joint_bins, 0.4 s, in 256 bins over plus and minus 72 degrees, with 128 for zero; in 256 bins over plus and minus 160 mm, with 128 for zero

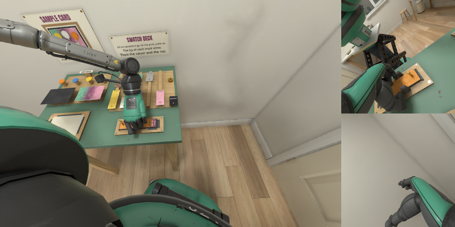R joints 52 40 -12 141 26 -73 118, 502 -129 1255, 63 78 -4, 78 -62 11, 96, tips 15 -12 123, 21 106 124, 4 106 125, -13 107 122, -28 104 102. L joints -40 122 21 116 -49 73 52, 308 280 815, -1 3 -100, 91 42 1, 25, tips 17 -19 107, 16 -74 107, 6 -44 72, -10 -40 63, -22 -39 57. Torso joints 209. Base. Head 23 47. Camera 144 31 1245, 50 26 -82, 38 -92 -6

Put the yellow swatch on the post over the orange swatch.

129 128 128 128 128 128 128 255 128 128 128 128 128 128 128 128 128 128 128 128 128 128 128 141 122 127 131 129 138 132 66 128 128 128 128 128 128 128 128 128 128 129 129 128 128 129 127 128 128 128 128 128
